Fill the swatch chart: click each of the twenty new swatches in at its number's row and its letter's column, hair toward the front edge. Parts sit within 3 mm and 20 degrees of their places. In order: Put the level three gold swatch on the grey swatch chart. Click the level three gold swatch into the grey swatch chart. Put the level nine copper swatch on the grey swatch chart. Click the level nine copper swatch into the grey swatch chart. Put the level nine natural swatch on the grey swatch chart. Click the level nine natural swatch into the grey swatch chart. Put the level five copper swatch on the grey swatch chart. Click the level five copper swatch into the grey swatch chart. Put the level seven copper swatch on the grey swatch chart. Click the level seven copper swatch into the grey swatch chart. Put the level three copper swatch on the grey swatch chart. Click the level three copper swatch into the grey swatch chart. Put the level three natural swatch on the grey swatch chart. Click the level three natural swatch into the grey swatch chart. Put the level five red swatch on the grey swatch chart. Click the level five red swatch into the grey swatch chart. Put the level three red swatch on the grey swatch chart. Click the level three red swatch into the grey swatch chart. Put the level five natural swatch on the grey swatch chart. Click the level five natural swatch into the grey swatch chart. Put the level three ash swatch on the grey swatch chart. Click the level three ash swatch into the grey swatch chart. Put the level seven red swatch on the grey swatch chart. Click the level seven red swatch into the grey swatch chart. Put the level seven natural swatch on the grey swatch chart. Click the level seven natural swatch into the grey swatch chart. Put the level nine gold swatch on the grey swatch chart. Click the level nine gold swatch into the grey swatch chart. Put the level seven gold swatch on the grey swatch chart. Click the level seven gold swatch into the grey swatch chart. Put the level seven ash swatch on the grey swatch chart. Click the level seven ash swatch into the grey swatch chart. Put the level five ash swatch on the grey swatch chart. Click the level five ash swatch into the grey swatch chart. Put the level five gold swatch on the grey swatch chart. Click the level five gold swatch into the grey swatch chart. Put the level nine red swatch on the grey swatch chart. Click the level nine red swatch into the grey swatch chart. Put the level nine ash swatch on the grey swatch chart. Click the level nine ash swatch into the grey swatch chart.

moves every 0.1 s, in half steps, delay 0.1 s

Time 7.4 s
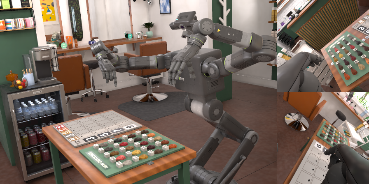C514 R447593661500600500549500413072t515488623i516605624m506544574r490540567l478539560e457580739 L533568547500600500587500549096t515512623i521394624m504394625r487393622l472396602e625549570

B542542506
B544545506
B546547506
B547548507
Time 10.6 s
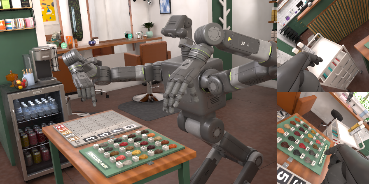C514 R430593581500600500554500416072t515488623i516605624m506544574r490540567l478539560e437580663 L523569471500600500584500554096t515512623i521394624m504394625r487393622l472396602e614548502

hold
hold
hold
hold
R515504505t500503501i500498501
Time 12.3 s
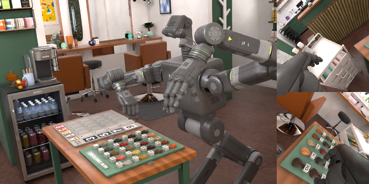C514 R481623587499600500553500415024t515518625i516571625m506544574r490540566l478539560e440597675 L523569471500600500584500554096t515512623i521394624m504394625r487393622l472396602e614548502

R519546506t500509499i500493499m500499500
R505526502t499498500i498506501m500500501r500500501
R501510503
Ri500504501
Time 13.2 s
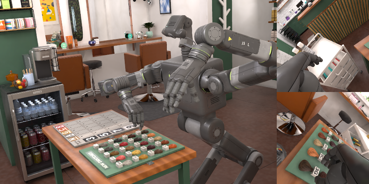C514 R483630587500600500553500415020t515522624i515571625m506544574r490540566l479539559e441602676 L523569471500600500584500554096t515512623i521394624m504394625r487393622l472396602e614548502

R499530502
R499522502
R499512502t500503501i500495500
R501506503i500495500
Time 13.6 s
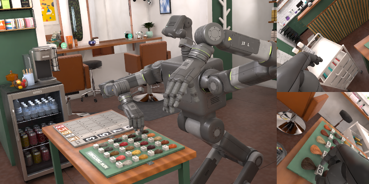C514 R483636587500600500553500415014t515526624i515567625m506544574r490540566l479539559e442604677 L523569471500600500584500554096t515512623i521394624m504394625r487393622l472396602e614548502

Rt500503500i500495500
R499498502t500506500i500499500
R499496502t501507498i501494498m500500499r500500499
R499492502t501513496i502488496m500500497r500500497l500500498
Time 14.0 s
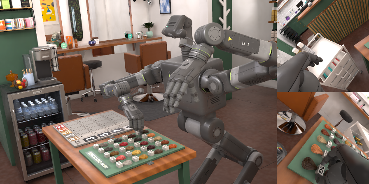C514 R483637587500600500553500415011t515528625i515564626m506544574r490540566l479539559e442604677 L523569471500600500584500554096t515512623i521394624m504394625r487393622l472396602e614548502

R499486502t502517494i503481493
R499478502i502483494m500500497r500500497l501500497
R499470502t501516495i502483494m500500497r500500497
R486464507m500500497l501501497
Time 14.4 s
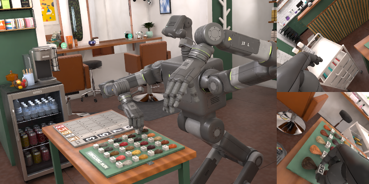C514 R483634587500600500553500415009t515529624i515563625m506544571r490540563l479539557e441603677 L523569471500600500584500554096t515512623i521394624m504394625r487393622l472396602e614548502

R462458516m500500497r500500497
R426464528
R395478538m500500497r500501497l500500498
R374492546
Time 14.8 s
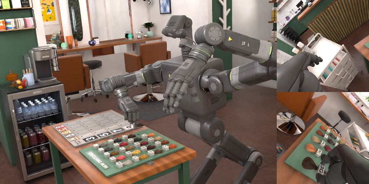C514 R473627590500600500553500415009t515529624i515563625m506544568r490540560l479540554e442598684 L523569471500600500584500554096t515512623i521394624m504394625r487393622l472396602e614548502

R370498549
R368498548m500500497r500501498l500501498e509484537
R371500547
R369498546
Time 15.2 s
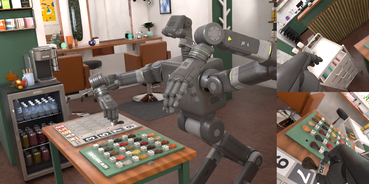C514 R447626599500600499553499415009t515529624i515563625m506544565r490541557l479540552e444596693 L523569471500600500584500554096t515512623i521394624m504394625r487393622l472396602e614549502

R369498546m500501498r499501499l500501499
R372498545
R369500546502498501500
R380502542
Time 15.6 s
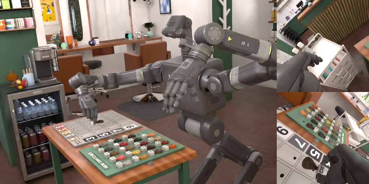C514 R421626609500600499553499415009t515529624i515563625m506545562r490542556l478542551e443595690 L523568471500600500584500554096t515512623i521394624m504394625r487393622l472396602e614549502

R395504538e486482463
R418510531e489486466
R444518521
R471522511
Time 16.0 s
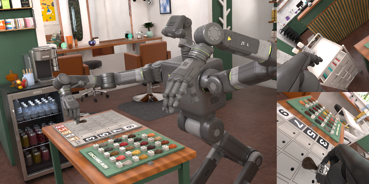C514 R401628616501600500553499415009t515529624i515563625m506545562r490542556l478542551e441593683 L523568471500600500584500554096t515512623i521394624m504394625r487393622l472396602e614548502

hold
hold
hold
hold
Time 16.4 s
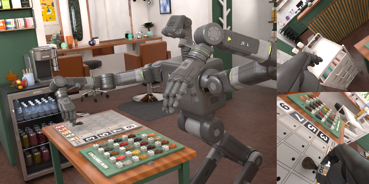C514 R398630616500600500554500416009t515529624i515563625m506545562r490542556l478542551e441594682 L523569471500600500584500554096t515512623i521394624m504394625r487393622l472396602e614548502

hold
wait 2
R503496499
hold
hold
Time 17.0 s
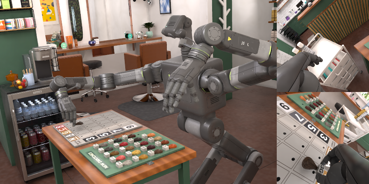C514 R398630616500600500554500416009t515529624i515563625m506545562r490542556l478542551e440594682 L523569471500600500584500554096t515512623i521394624m504394625r487393622l472396602e614548502

hold
R502506505
R504514511
R504518511
R502516505
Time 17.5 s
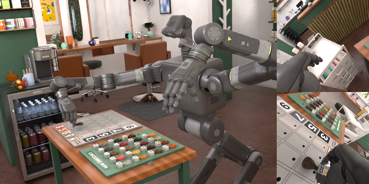C514 R399632617500600500554500416009t515529624i515563625m506545562r490542556l478542551e441595683 L523569471500600500584500554096t515512623i521394624m504394625r487393622l472396602e614548502

R501512503
R500510500
R502510501
R502508501
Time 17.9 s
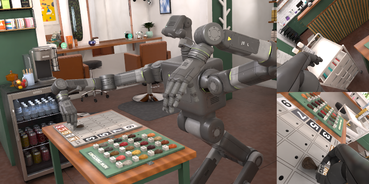C514 R399635617500600500554500416009t515529624i515563625m506545562r490542556l478542551e441596683 L523569471500600500584500554096t515512623i521394624m504394625r487393622l472396602e614548502

R501504503
hold
hold
hold
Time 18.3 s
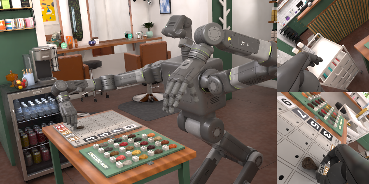C514 R399636617500600500554500416009t515530624i515563625m506545562r490542556l478542551e441596683 L523569471500600500584500554096t515512623i521394624m504394625r487393622l472396602e614548502

hold
hold
R500498504
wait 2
R501500503t501512497i502487496r500501500
Rt501504499i501495499
Rt500499500i500501500r500499500
Rt500499500i500501500r500499500
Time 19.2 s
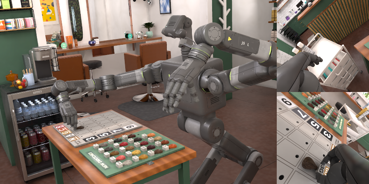C514 R399636617500600500553500416011t515529624i515564625m506545562r490542556l478542551e441596683 L523569471500600500584500554096t515512623i521394624m504394625r487393622l472396602e614548502

R501496503t500498500i500501500
R501494503t500497500i500502500
R500486500496500498500t500495500i500505500m500500502r500500501l500499501
R502478496493500497500i500506499m500499506r500498503l500499503
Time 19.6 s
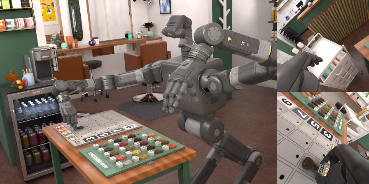C514 R399635617501600500553499415015t515526624i515567626m506545563r490542556l478541551e441596683 L523569471500600500584500554096t515512623i521394624m504394625r487393622l472396602e614548502

R506474487490500493500t500497500i500504500r500499506l500499503
R512476479490500493500m500500506r500499504l501499506
R513486475492500494500m500500506r500500503l501500504
R513496477493500497500r500500502l500500502
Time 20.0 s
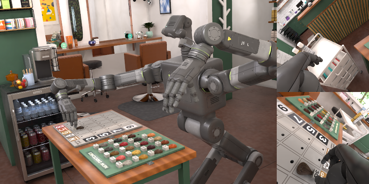C514 R400631614505600493553492416020t515523624i515572625m506544570r490540562l478540556e441596682 L523569471500600500584500554096t515512623i521394624m504394625r487393622l472396602e614548502

R507510484m500499504r500500502l500500502
R505520494m500500502r500500502
R503528499r500500502
R502540501t500499501r500500502l500500501
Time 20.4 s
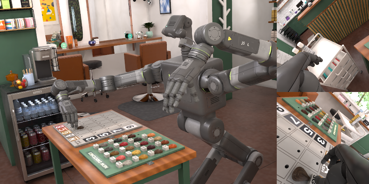C514 R401633611505599491553490416020t515523624i515572626m506544574r490540564l478540558e441598681 L523568471500600500584500554096t515512623i521394624m504394625r487393622l472396602e614548502

R502540501r500500502
hold
R499540502500500496500l501499501
Rt502499502
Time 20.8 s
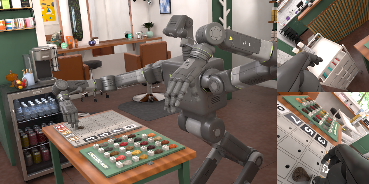C514 R401633611503600492553491416020t514523624i515572626m506544574r490540566l478540559e441598681 L524569471500600500584500554096t515512623i521394624m504394625r487393622l472396602e614548502

hold
R500524500
R502498501e498494504
R505478498t502498501
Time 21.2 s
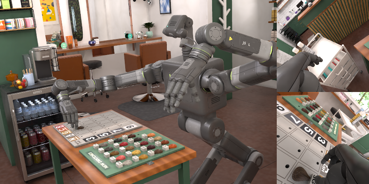C514 R401633611504600493553492416020t514522625i515572626m506544574r490540566l479539560e441597681 L523569471500600500584500554096t515512623i521394624m504394625r487393622l472396602e614548502

R512468497
R533468491498500499500t500500499
R562478480
R590488466502500501500t499501499
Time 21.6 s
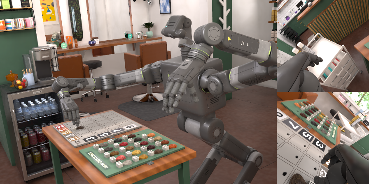C514 R408627608505600492553490416021t516522625i515572626m506544574r490540566l479539560e441596684 L523568471500600500584500554096t515512623i521394624m504394625r487393622l472396602e614548502

R614496457504500502500
R628498450e509504524
R631498449502500501500
R631498448504500502500
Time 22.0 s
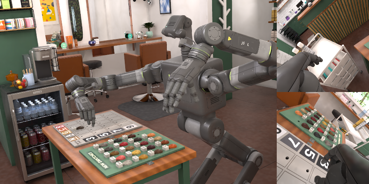C514 R431627599504600494553493416020t515522624i515572626m506544574r490540566l479539560e443597689 L523568471500600500584500554096t515512623i521394624m504394625r487393622l472396602e614548502

R631500449
R631500449502500501500
R631498449502500501500
R631496449504500502500e484500442
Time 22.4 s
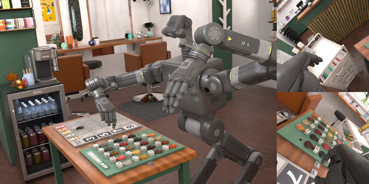C514 R458627589502600497553496415020t515522624i515572626m506544574r490540566l479539560e442599683 L523569471500600500584500554096t515512623i521394624m504394625r487393622l472396602e614548502

R628498450504500502500
R623500452
R607500458502500501500
R585504468
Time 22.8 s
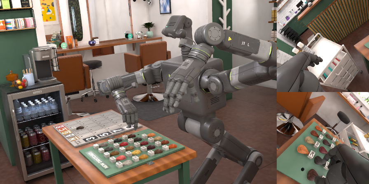C514 R482627579501600499553499415020t515522624i515572626m506544574r490540566l479539560e439599668 L523569471500600500584500554096t515512623i521394624m504394625r487393622l472396602e614548502

R560510479502500501500
R534512489
R514506498
hold
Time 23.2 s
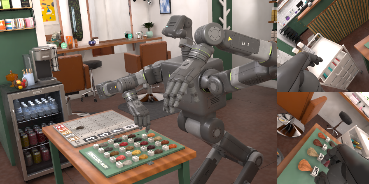C514 R491629575500600500553500415020t515522624i515572626m506544574r490540566l479539560e440601661 L523569471500600500584500554096t515512623i521394624m504394625r487393622l472396602e614548502

hold
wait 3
R499500502
R497500501
hold
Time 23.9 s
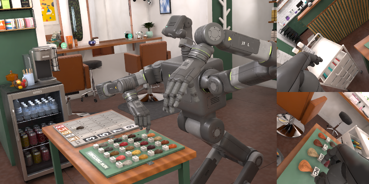C514 R490629575500600500553500415020t515522624i515572626m506544574r490540566l479539560e440601661 L523569471500600500584500554096t515512623i521394624m504394625r487393622l472396602e614548502

hold
hold
R501514503
R501528503t500502500i500497500
R501534503t500505500i500495500
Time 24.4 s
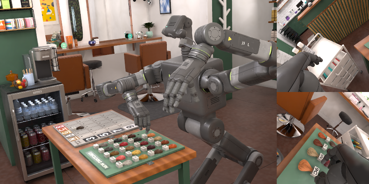C514 R490631575500600500553500415020t515522624i515572626m506544574r490540566l479539560e440603661 L523569471500600500584500554096t515512623i521394624m504394625r487393622l472396602e614548502

R501526503i500494500
R501518503t500504500i500494500
Rt500504500i500494500
R499502502i500494500
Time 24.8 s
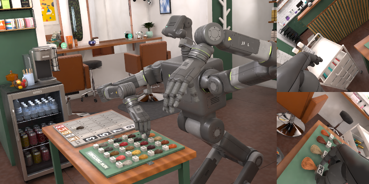C514 R490636575500600500553500416012t515527624i515565626m506544574r490540566l479539560e441605662 L523569471500600500584500554096t515512623i521394624m504394625r487393622l472396602e614548502

Rt499500500i500498500
R499498502t500506498i501492497m500500499r500500499l500500499
R499496502t501513496i502487495m500500497r500500497l500500497
R499490502t502518495i503483494l501500497
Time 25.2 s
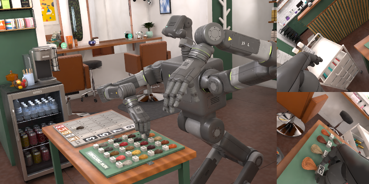C514 R490636575500600500553500415011t515527624i515562625m506544574r490540566l479539559e441605662 L523569471500600500584500554096t515512623i521394624m504394625r487393622l472396602e614548502

R499484502i503485495m500500497r500500497
R501474503m500500497r500500497l501501497
R497464507i502484495m500500497
R484458530m500500497r500500497
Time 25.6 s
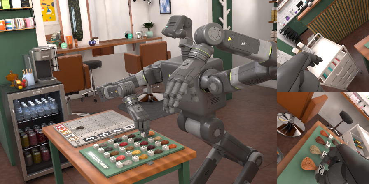C514 R490633576500600500553500415009t515529624i516562625m507544570r490540562l479540555e440603662 L523569471500600500584500554096t515512623i521394624m504394625r487393622l472396602e614548502

R465458557m500500497r500500497l500500498
R444472591e504472612
R429488613m500500497r500501497l500500498
R423496626
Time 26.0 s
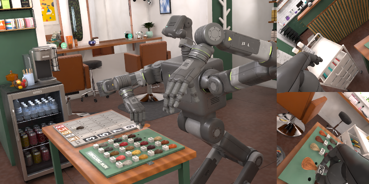C514 R482626588500600500553500415009t515529624i515562625m507544566r490540559l479540553e441597682 L523569471500600500584500554096t515512623i521394624m504394625r487393622l472396602e614548502

R423498627m500500497l500501499
R421500627
R419500626m500501498r500501499l500501499
R418500628
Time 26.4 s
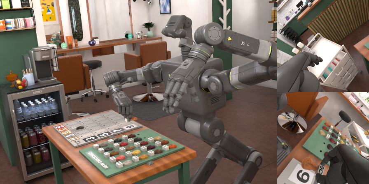C514 R466626613500600499553499415009t515529624i515562625m507544563r490541557l478541552e454592711 L523569471500600500584500554096t515512623i521394624m504394625r487393622l472396602e614549502

R421500627
R420500628r499502499l500501499
R422500623
R428502610
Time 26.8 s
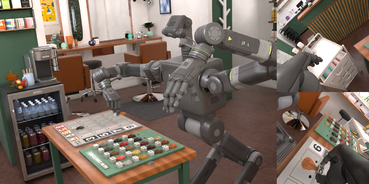C514 R450626639500600499553499415010t515529624i515562625m507545563r490542556l478542551e469582728 L523568471500600500584500554096t515512623i521394624m504394625r487393622l472396602e614548502

R440508594
R457518566
R473524540
R487518518
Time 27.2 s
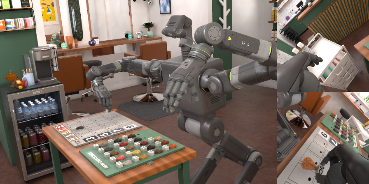C514 R439628656500600499553499415010t515529624i515562625m507545563r490543556l478542550e474578731 L523568471500600500584500554096t515512623i521394624m504394625r487393622l472396602e614548502

hold
hold
hold
hold
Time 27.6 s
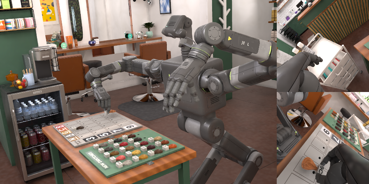C514 R438630657500600500553500415010t515529624i515562625m507545563r490543556l478542550e474578731 L523568471500600500584500554096t515512623i521394624m504394625r487393622l472396602e614548502

hold
R499500497
R500500496
hold
R500498500
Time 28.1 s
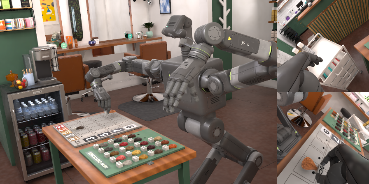C514 R438630657500600500553500415010t515529624i515562625m507545563r490543556l478542550e474578731 L523568471500600500584500554096t515512623i521394624m504394625r487393622l472396602e614548502

hold
R500498500
R499502502
R501510507
R501516507
R500518504
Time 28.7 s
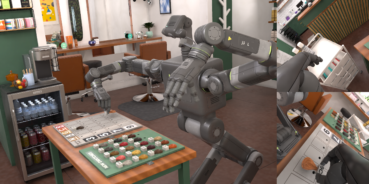C514 R438632658500600500553500415010t515529624i515562625m507545563r490543556l478542550e474578732 L523568471500600500584500554096t515512623i521394624m504394625r487393622l472396602e614548502

R500516500
R500512500
R500510500
R500510500
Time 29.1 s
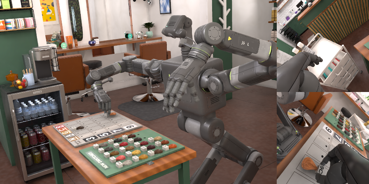C514 R438635658500600500553500415010t515529624i515562625m507545563r490543556l478542550e474578732 L523568471500600500584500554096t515512623i521394624m504394625r487393622l472396602e614548502

R500508500
hold
hold
hold
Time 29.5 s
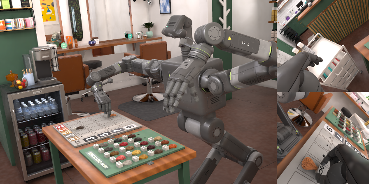C514 R439636658500600500553500415010t515529624i515562625m507545563r490543556l478542550e474578732 L523568471500600500584500554096t515512623i521394624m504394625r487393622l472396602e614548502

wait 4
R499500502t501509498i501492498
Rt500499500i500499500
Ri500501500
R500500500t500498500i500501500
R500498500t500498500i500502500
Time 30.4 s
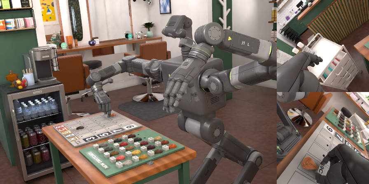C514 R439636658500600500553500415013t515527624i515565626m507545563r490543556l478542550e474578732 L523568471500600500584500554096t515512623i521394624m504394625r487393622l472396602e614548502

R500496500t500497500i500502500
R498488499496500498500t500494500i500507499m500499504r500499504l500498503
R500480496493500497500t500496500l500499503
R503476488489500495500i500504500m500500506r500498507l501498506
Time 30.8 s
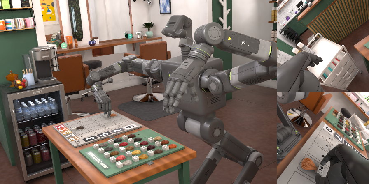C514 R438634658501600498553497415020t515523624i515570625m507544565r490542558l478541553e474578732 L523568471500600500584500554096t515512623i521394624m504394625r487393622l472396602e614548502

R509476480490500493500m499500506r500500504l501499503
R512486474492500494500m499500506r500501504l501498503
R512498474494500495500m500499504r500500502l501499503
R508510482m500499503r500500502
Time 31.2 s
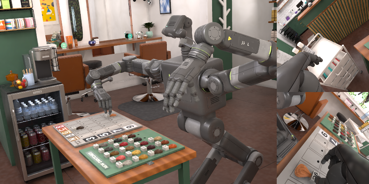C514 R441631653505600492553490416021t515522624i515572626m506544572r490542563l479539557e474578731 L523568471500600500584500554096t515512623i521394624m504394625r487393622l472396602e614548502

R503518493m500500502
R501524498r500499501l500500501
R500532500r500499501l500500501
R500532500
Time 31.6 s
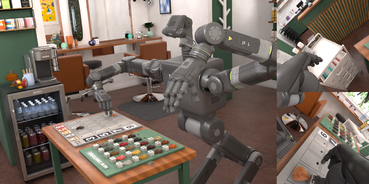C514 R441633652504600492553491416020t515522623i515572626m506544574r490541565l479539559e473579731 L523568471500600500584500554096t515512623i521394624m504394625r487393622l472396602e614548502

Rr500499501
R501530498t500499502
hold
hold
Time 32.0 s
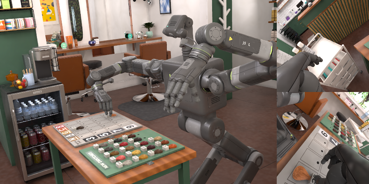C514 R441633652503600493553492415019t516523624i515572626m506544574r490540566l479539559e473579731 L523569471500600500584500554096t515512623i521394624m504394625r487393622l472396602e614548502

R503506499t499498502
R503484499
R503472493
R510468483
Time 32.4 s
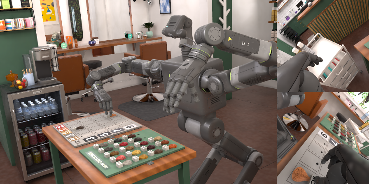C514 R441630652505600492553490416021t514521625i515572626m506544574r490540566l479539559e473579731 L523568471500600500584500554096t515512623i521394624m504394625r487393622l472396602e614549502

R527476460500500500500t501501499
R542484436
R556492409502500501500
R565498395502500501500e450534460
